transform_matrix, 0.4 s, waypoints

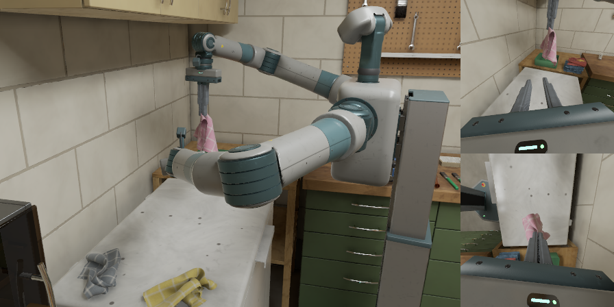R 640 -27 372, 3 1 -100, 100 3 3, 2. L 559 240 263, 43 -84 -33, -85 -51 17, 30. Base. Camera -35 1243 665, 38 -87 -30, -91 -40 1
right matrix: -0.027 0.999 0.026 0.640 1.000 0.026 0.012 -0.027 0.012 0.026 -1.000 0.372; gripper: 0.002
left matrix: 0.312 -0.845 0.434 0.559 -0.201 -0.505 -0.839 0.240 0.929 0.174 -0.327 0.263; gripper: 0.030
base: 0.000 0.000 0.000

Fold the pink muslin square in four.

right matrix: -0.250 0.968 0.010 0.633 0.968 0.250 0.005 -0.008 0.003 0.011 -1.000 0.386; gripper: 0.004
left matrix: 0.107 -0.919 0.379 0.573 -0.107 -0.390 -0.915 0.187 0.989 0.057 -0.140 0.274
